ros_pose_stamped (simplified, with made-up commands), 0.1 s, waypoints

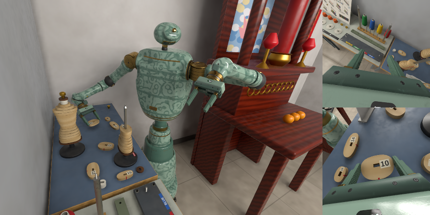R 305 -406 847, 2 71 -70, 100 -3 0, 89. L 452 351 1238, 73 -21 -65, -26 -96 1, 67. Base. Camera 1048 466 1485, -83 -37 -42, -44 89 8
right_pose: {position: {x: 0.3048, y: -0.4060, z: 0.8465}, orientation: {x: -0.662, y: -0.641, z: -0.279, w: 0.269}}
right_gripper: {position: 0.0891}
left_pose: {position: {x: 0.4520, y: 0.3510, z: 1.2376}, orientation: {x: 0.900, y: -0.119, z: 0.416, w: 0.060}}
left_gripper: {position: 0.0669}
base: {forward: 0.0000, left: 0.0000, turn_left: 0.000}

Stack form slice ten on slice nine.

right_pose: {position: {x: 0.3406, y: -0.3591, z: 0.9161}, orientation: {x: -0.745, y: -0.541, z: -0.316, w: 0.227}}
right_gripper: {position: 0.0861}
left_pose: {position: {x: 0.4522, y: 0.3507, z: 1.2373}, orientation: {x: 0.899, y: -0.118, z: 0.417, w: 0.059}}
base: {forward: 0.0003, left: -0.0001, turn_left: 0.000}
